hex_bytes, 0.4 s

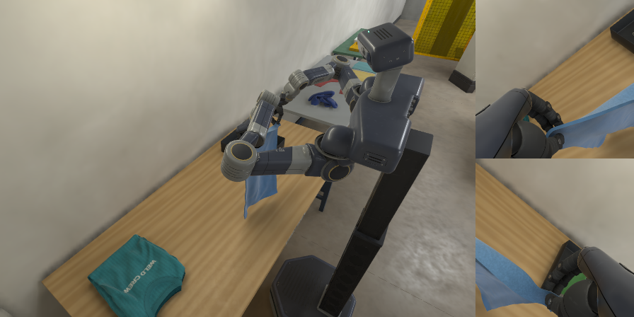R 184 687 1097, 14 99 -10, -82 17 55, 1, tips 14 40 123, 24 55 125, 6 56 125, -10 43 56, -22 42 51. L 50 667 897, 15 98 -10, 82 -18 -55, 0, tips 15 -42 123, 23 -57 125, 6 -55 124, -10 -43 56, -22 -42 51. Base. Camera 1987, 0 64 77, 100 0 0

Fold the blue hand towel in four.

8068017FF800800800FFF8008008008008008008008008008008008008008008007EC7FF80A800800800FFF800800800800800800800800800800800800800800800800800800
